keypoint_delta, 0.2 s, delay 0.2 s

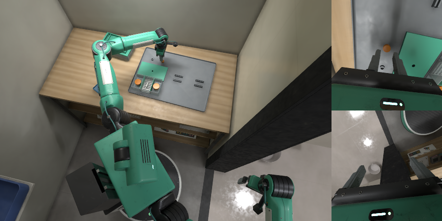R 364 922 25, 0 100 0, -90 0 44, 110. L -40 1155 894, 0 100 0, -26 0 -96, 30. Base. Camera 2014, -1 92 39, 100 1 0

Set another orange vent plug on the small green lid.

R499500500 L503506499500500499500500499 B500500500
